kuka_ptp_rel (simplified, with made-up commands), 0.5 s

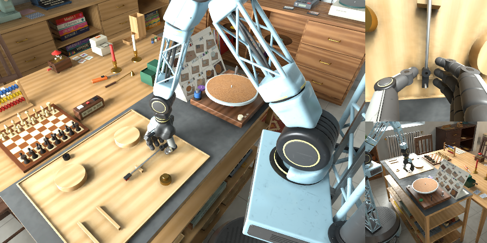R joints 15 38 3 128 -16 9 23, 571 -121 856, 10 -4 -99, 93 -35 10, 38, tips 0 -31 176, 30 30 178, 0 30 178, -30 30 178. Torso joints 557. Base. Camera 215 576 1709, 26 -70 -67, -94 -33 -1

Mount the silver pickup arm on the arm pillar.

GRIP(19.2)
SET_thumb({thumb_x 0.0, thumb_y 10.0, thumb_z 0.2})
SET_index({index_x 0.0, index_y -8.2, index_z 0.0})
SET_middle({middle_x 0.0, middle_y -8.3, middle_z 0.0})
SET_ring({ring_x 0.0, ring_y -1.6, ring_z 0.2})
